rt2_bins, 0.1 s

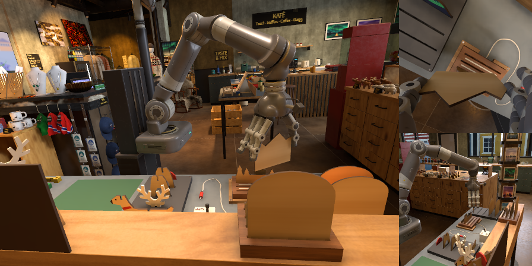R 557 -246 181, 0 0 -100, -83 -56 0, 133, tips 0 -78 177, 30 95 176, 0 78 179, -30 103 173. Base. Camera 504 -911 454, -26 91 -32, 97 25 -8

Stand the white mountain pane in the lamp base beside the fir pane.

0 117 126 118 128 129 100 57 128 128 128 128 128 128 128 128 128 128 128 128 128 128 128
